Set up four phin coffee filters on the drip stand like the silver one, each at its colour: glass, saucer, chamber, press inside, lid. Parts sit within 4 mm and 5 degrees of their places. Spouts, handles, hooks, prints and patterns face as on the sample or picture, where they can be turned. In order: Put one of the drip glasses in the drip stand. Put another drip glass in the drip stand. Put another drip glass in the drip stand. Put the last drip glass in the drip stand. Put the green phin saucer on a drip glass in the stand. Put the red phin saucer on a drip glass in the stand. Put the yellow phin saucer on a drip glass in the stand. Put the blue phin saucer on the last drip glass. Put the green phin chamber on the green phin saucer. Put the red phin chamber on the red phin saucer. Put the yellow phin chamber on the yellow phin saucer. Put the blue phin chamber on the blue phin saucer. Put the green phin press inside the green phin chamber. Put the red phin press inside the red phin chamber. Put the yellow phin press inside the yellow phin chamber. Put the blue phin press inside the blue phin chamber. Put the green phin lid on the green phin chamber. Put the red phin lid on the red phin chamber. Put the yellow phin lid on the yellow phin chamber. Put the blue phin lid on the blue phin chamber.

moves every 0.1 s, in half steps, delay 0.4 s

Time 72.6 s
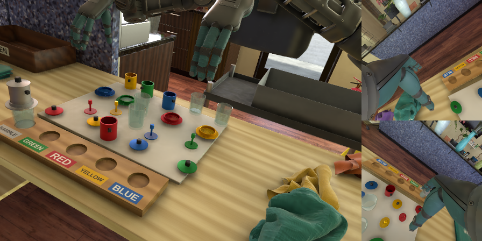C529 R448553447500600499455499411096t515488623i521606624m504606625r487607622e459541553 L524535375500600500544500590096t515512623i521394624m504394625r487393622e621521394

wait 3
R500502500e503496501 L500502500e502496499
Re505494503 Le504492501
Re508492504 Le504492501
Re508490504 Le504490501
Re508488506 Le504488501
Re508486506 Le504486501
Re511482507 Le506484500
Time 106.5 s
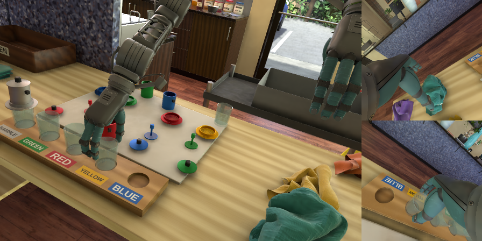C529 R473593378500600500448500415070t515504624i524589626m507589626r490541565e501527488 L571535351500600500544500590096t515512623i521394624m504394625r487393622e670488400

R583496574501492497500
R579496573500492500500
R579498573500492500500
R579502575502492499500e509516571
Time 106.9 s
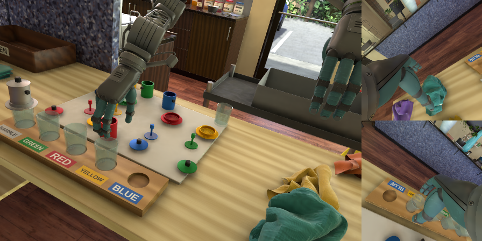C529 R483583387499600500450499413070t515504624i524589626m507589626r490540566e498532502 L571535351500600500544500590096t515512623i521394624m504394625r487393622e670488400

R579502575502490499500
R579502573500490500500
R581504572499490498500
R579504573502490499500
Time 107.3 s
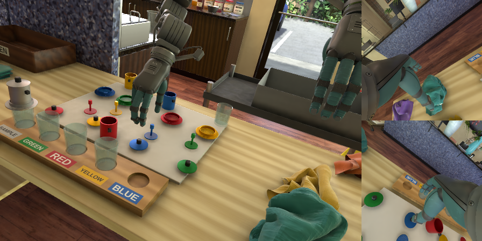C529 R500582403500600500456499410070t515504624i524589626m507589626r490540566e501537518 L571535352500600500544500590096t515512623i521394624m504394625r487393622e670488400

R577504574502492499500
R579506573500492500500
R581506574500490500500e517494558
R579506573502490499500e516492554
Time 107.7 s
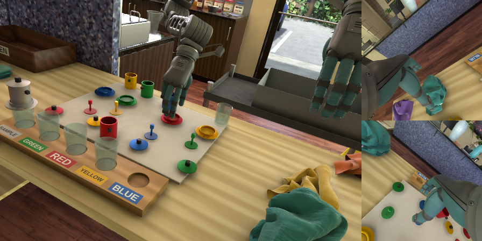C529 R517582419500600499463499407070t515504624i524589626m507589626r490540566e505539533 L571535351500600500544500590096t515512623i521394624m504394625r487393622e670488400

R576508572502492499500e520492554
R579512573500492500500e524492553
R579512573500492500500e524490553
R571516567499494498500e523488545 L500500500
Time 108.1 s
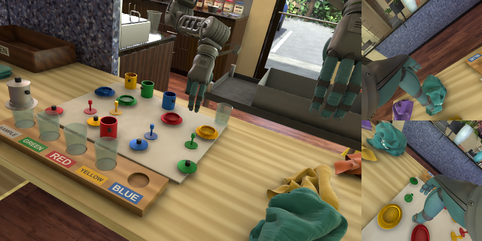C529 R535583436499600500469500405070t515504624i524589626m507589626r490540566e509538546 L571535352500600500544500590096t515512623i521394624m504394625r487393622e670488400

R560520556501496497500
R540522538502496499500
R518518515
R503512501
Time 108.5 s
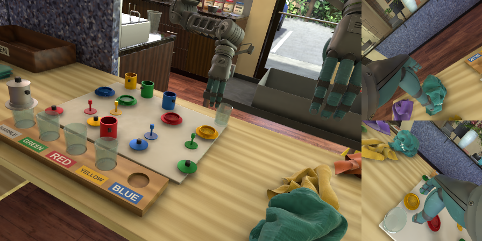C529 R551586451500600500474500403070t515504624i524589626m507589626r490540566e514536557 L571535352500600500544500590096t515512623i521394624m504394625r487393622e670488400

hold
hold
hold
hold
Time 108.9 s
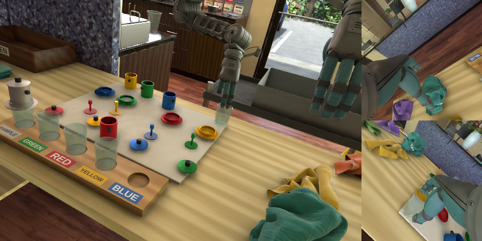C529 R558590458500600500476500403070t515504624i524589626m507589626r490540566e516535560 L571535351500600500544500590096t515512623i521394624m504394625r487393622e670488400

hold
R501508502
R503514503
R503522501
R502528499
R500528500
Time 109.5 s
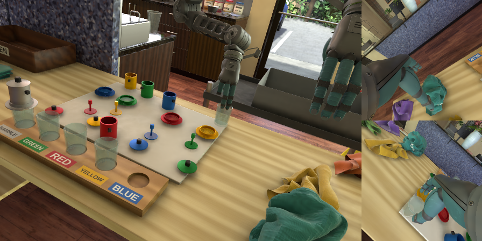C529 R558590458500600500476500403070t515504624i524589626m507589626r490540566e516535560 L571535351500600500544500590096t515512623i521394624m504394625r487393622e670488400

R500522500
R500516500
R500510500
hold
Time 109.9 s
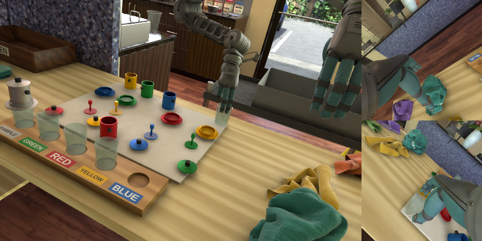C529 R559596458500600501476501403070t515504624i524589626m507589626r490540566e517535559 L571535351500600500544500590096t515512623i521394624m504394625r487393622e670488400

hold
R500500500
hold
Rt500505500i500496500m500495500
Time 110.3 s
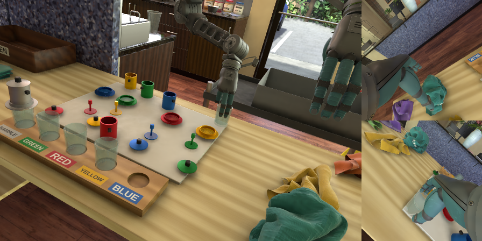C529 R559599458500600500476500403070t515504624i524589626m507589626r490540566e517535559 L571535351500600500544500590096t515512623i521394624m504394625r487393622e670488400

hold
Rt500505500i500496500m500495500
Rt500504500i500495500m500495500
Rt500504500m500495500
Rt500504500i500495500m500495500
Rt500504500i500495500m500495500
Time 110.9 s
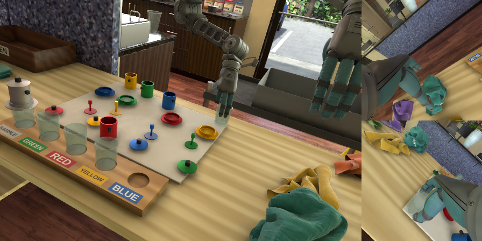C529 R559599458500600500476500403061t515509624i524585626m507584626r490540566e517535559 L571535351500600500544500590096t515512623i521394624m504394625r487393622e670488400

Rt500504500i500495500m500498500
Rt500499500i500495500m500500499
Rt500505500i500498500m500497499
Rt501511499i499496499m500494499r500500498
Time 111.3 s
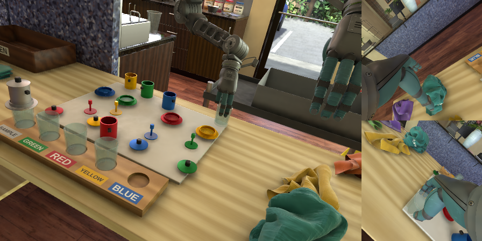C529 R559599458500600500476500403051t515513624i524579626m507579626r490540566e517535559 L571535351500600500544500590096t515512623i521394624m504394625r487393622e670488400

Rt501517498i499495499m500492499r500500497
R500498500t501515498i499494499
R499482498t501516498i499492499m499491498r500500497
R496462493r500500497
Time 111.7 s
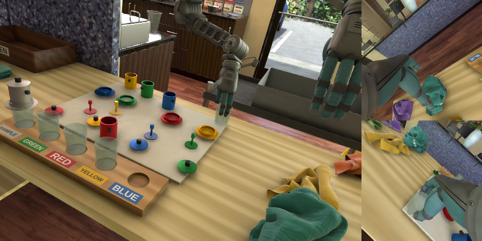C529 R559599458500600500476500403050t515513625i524577626m507578625r490540565e517535559 L571535351500600500544500590096t515512623i521394624m504394625r487393622e670488400

R480450471
R460448444500502500500m500492498r500500497e481512462
R447458423e479516444
R440472414500502500500e481516435
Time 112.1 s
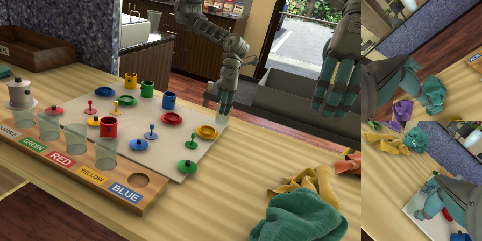C529 R558595458500600500476500403048t515514624i524577625m506578625r490540561e517535559 L571535352500600500544500590096t515512623i521394624m504394625r487393622e670488400

R440482412500502500500r500501498e481516430
R437488409498504501500e483512428
R437492409
R437494409500502500500t500516498r500501499
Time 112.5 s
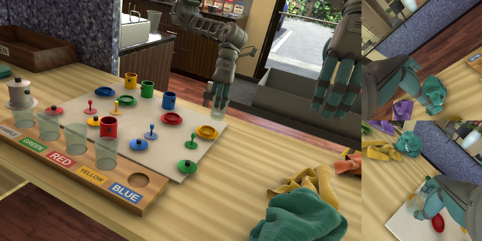C529 R548586443500600500475501403048t515514624i523577625m506577625r490540558e513538549 L571535351500600500544500590096t515512623i521394624m504394625r487393622e670488400

R435496412500504500500
R437498411
R437502411r500501499
R437502409499504503500
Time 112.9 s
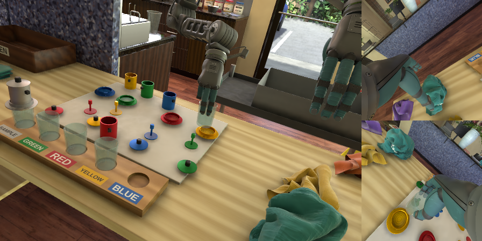C529 R534584423500600500473500404048t515514624i523577625m506577625r490541557e510540533 L571535351500600500544500590096t515512623i521394624m504394625r487393622e670488400

R437504409
R437506411500504500500e484478419
R437506411e480472418
R437508411498502501500e472460414
